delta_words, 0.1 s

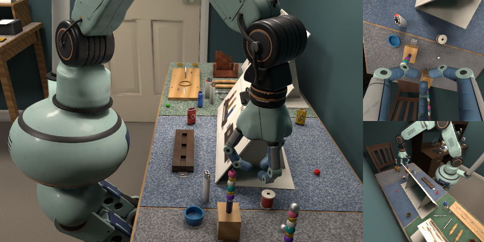R 144 400 539, 0 100 0, 96 0 -29, 23, tips 0 -20 133, 17 10 133, -17 9 133. Base. Camera 548, 0 47 88, 100 0 0

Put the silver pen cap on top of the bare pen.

R right 36 down 33 tipaway 0t500500500i500500500m500500500 B500500500
